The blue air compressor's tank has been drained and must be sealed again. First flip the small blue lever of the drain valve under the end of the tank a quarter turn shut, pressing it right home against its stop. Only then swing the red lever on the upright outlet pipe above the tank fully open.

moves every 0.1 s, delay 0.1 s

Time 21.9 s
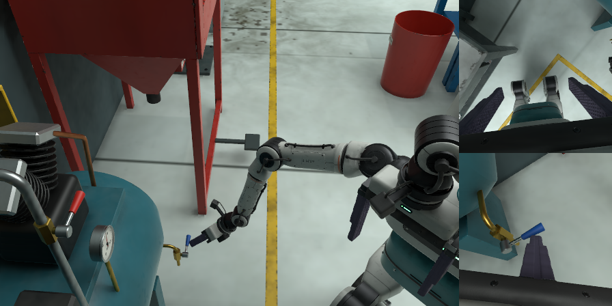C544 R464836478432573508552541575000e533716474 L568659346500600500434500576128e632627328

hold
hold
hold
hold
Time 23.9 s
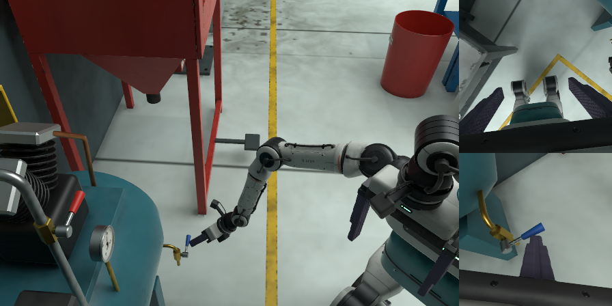C544 R464836478432573508552541575000e533716474 L568659346500600500434500576128e632627328

hold
hold
hold
hold
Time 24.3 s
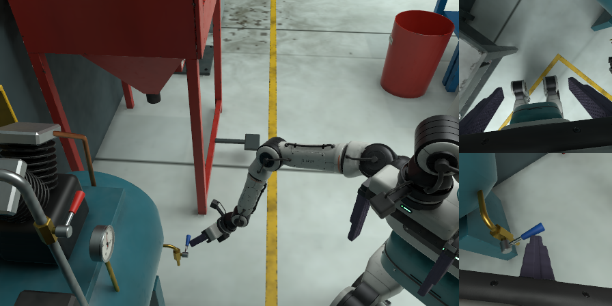C544 R464836478432573508552541575000e533716474 L568659346500600500434500576128e632627328

hold
hold
hold
hold
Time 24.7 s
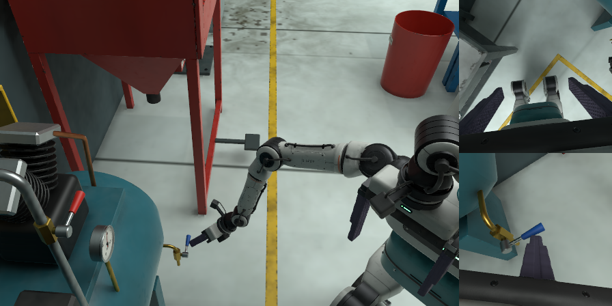C544 R464836478432573508552541575000e533716474 L568659346500600500434500576128e632627328

hold
hold
hold
hold
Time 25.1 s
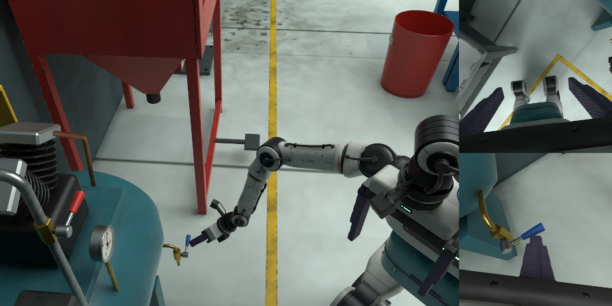C544 R464836478432573508552541575000e533716474 L568659346500600500434500576128e632627328

hold
hold
hold
hold
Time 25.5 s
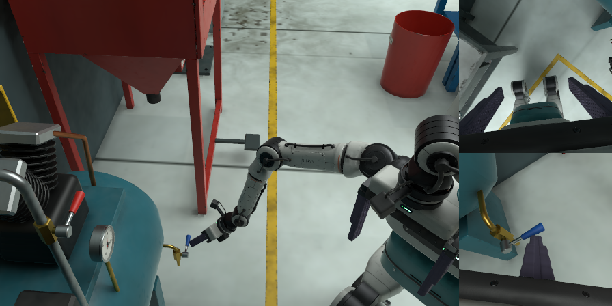C544 R464836478432573508552541575000e533716474 L568659346500600500434500576128e632627328

R506489500
R520486498
R532480495
R535473490499500500500
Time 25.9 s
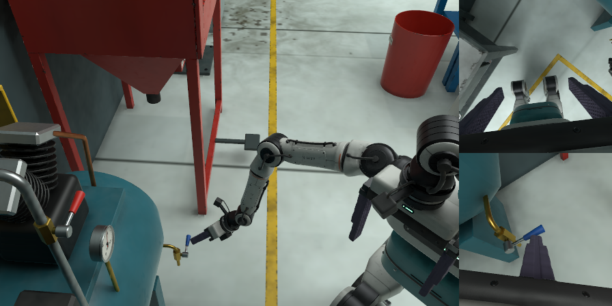C544 R467832478429570509551542575000e534713477 L569658346500600500434500576128e632626328

R521461483493502502500
R506456474486503504500
R498454470483504504500
R495454468482504503500
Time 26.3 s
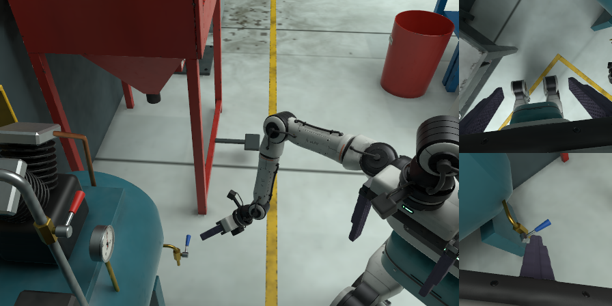C544 R475816471426568504551551569000e539699489 L569659346500600500434500576128e632627328

R495454468482504503500
R495453469483504504500
R494452470483505504500
R493452470483505504500
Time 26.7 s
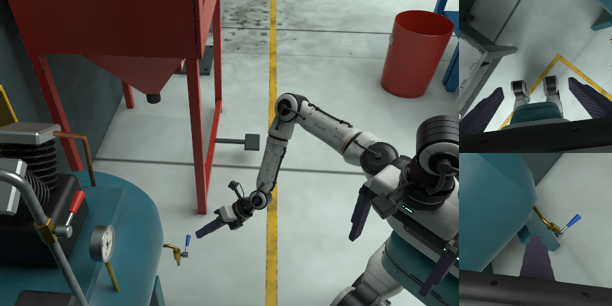C544 R473795458423563493552570549000e548690498 L569659346500600500434500576128e632627328

R492452470483505504500e516493511
R492452471483505504500e515495510
R492452471483504504500e513495508
R492451472483505505500e509499505
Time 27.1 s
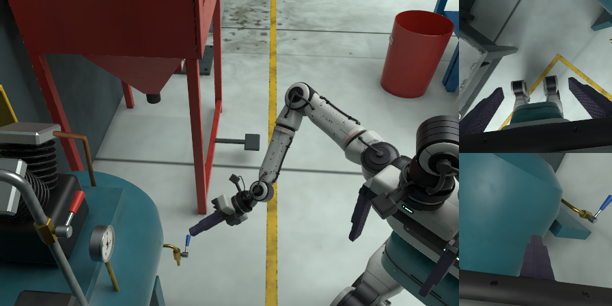C544 R469773445418556484551582524000e555686503 L569659346500600500435500576128e632627328

R492452472483505504500
R492451472484505504500
R492451472484505504500
R492451472483505504500
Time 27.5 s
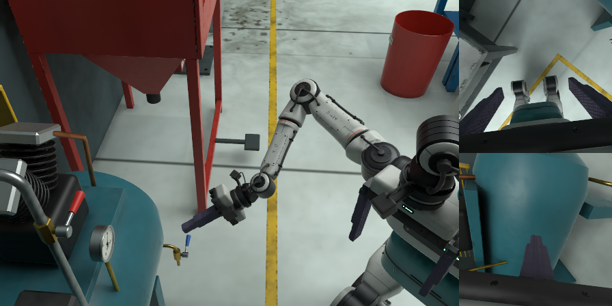C544 R466751432414546478547588498000e558685504 L569659346500600500434500576128e632627328

R491451473483506504500
R491451473483506504500
R491451473484505504500
R491450473484505504500
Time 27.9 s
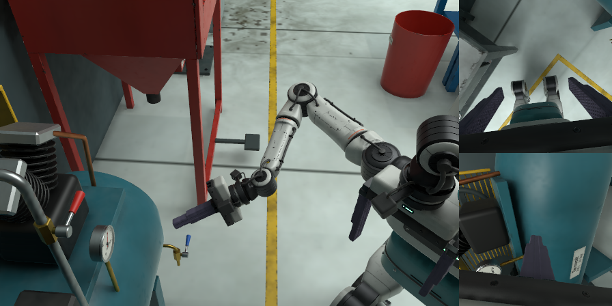C544 R462730420410535475541586471000e554687502 L569659346500600500434500576128e632627329

R491451474483506504500
R491451474483506504500
R491451474484506505500
R491451474484506504500
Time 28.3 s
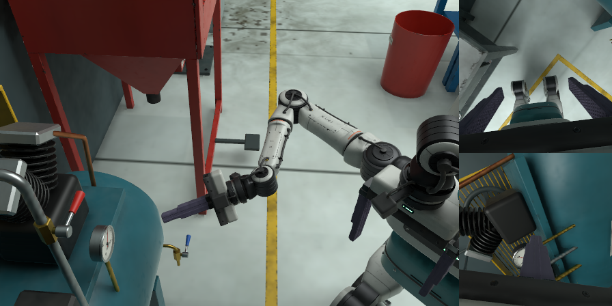C544 R458708408406523476533578447000e545689496 L569659346500600500434500576128e632627328

R490451475483506504500e474497472 Le500499500
R490451475483506504500
R490451475484506504500
R490453475484505504500
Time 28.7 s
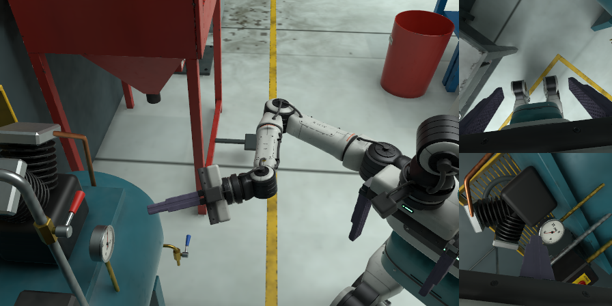C544 R454685397403512480523563426000e534688483 L569658346500600500434500576128e632627328

R490451476484506505500
R490452476484506504500
R490454476484505504500
R491457479485505504500e489485462
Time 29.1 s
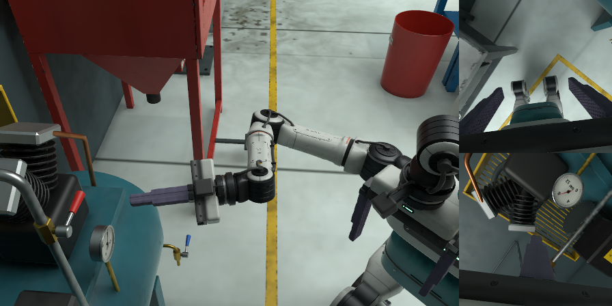C544 R449664385401503487513543411000e524684465 L569659346500600500434500576128e633627328

R492464482488505503500
R494472486491504503500
R497486493495502502500
hold
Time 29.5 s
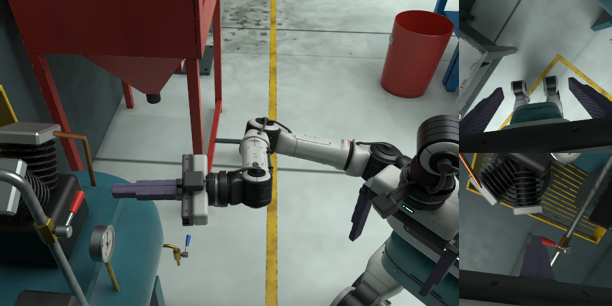C544 R446648377400497495504526404000e520679450 L569659346500600500434500576128e633627328

R500499500
hold
hold
R500501500
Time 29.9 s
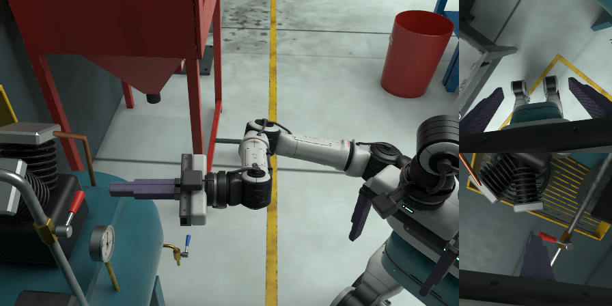C544 R446647377400496495504525403000e520678449 L569659346500600500434500576128e633627328

hold
hold
hold
hold
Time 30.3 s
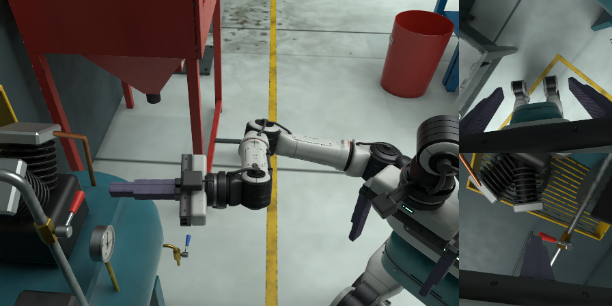C544 R446647377400496495504525403000e520679449 L569659346500600500434500576128e632627328

hold
hold
hold
hold
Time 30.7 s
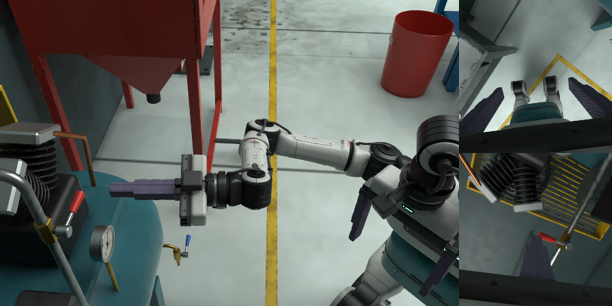C544 R446647377400496495504525403000e520679449 L569659346500600500434500576128e632627328

hold
hold
hold
hold
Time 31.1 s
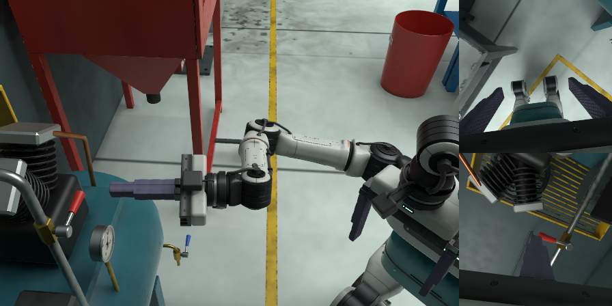C544 R446647377400496495504525403000e520679449 L569659346500600500434500576128e632627328

hold
hold
hold
hold
